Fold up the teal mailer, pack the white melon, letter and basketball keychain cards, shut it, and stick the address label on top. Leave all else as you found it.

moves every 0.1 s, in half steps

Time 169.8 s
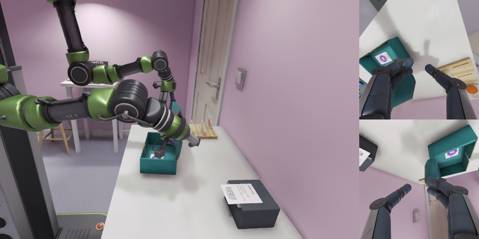C523 R504575385531570564410500543032t500475646i512524647m488524647e386547364 L490585483503598478556516581025t500521645i512479647m488480647e394546475

L634490594519542491500
L641494584519540491500
L647500573520542490500
L651504566520542490500
L654512559522546490500
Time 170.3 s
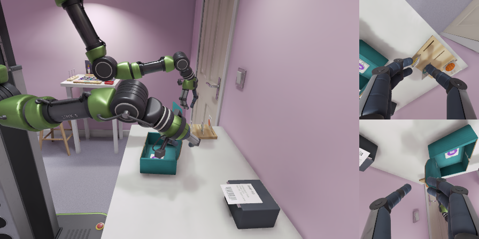C523 R504575385531570564410500543032t500475646i512524647m488524647e386547364 L518585499504599490577503563026t500522645i512479647m488479647e418539480

L652522550523548488500i500501500
L644542535523548488500t500499500m500501500
L625558522520544490500
L585548510515532492500
L546528500
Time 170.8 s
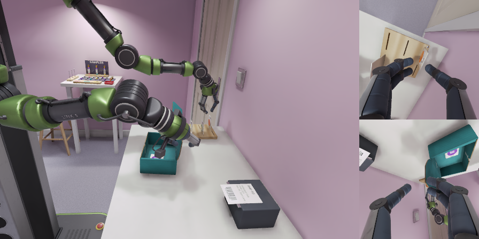C523 R505576385531570564410500543032t500475646i512524647m488524647e386547364 L545593507508600502593492537024t500521645i512480647m488480647e440525484

hold
hold
L499500497
hold
hold
